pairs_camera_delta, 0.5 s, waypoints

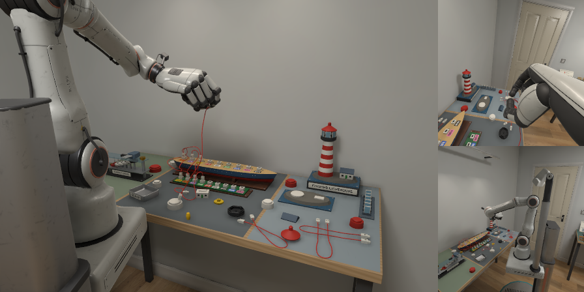R -25 -124 1011, 55 72 42, 74 -18 -65, 0, tips 25 52 154, 26 80 157, 9 64 89, -14 61 80, -32 60 72. Base. Camera 534, -2 -96 -29

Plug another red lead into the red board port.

position x=+45 y=+58 z=+50 rotation rx=-2.0 ry=+0.7 rz=+1.4 thumb thumb_x=+1 thumb_y=+5 thumb_z=-2 index index_x=+1 index_y=-5 index_z=-3 middle middle_x=+0 middle_y=+0 middle_z=+0 ring ring_x=+0 ring_y=+0 ring_z=+0 little little_x=+1 little_y=+0 little_z=+0 | base forward=+0 left=+0 turn_left=+0.0
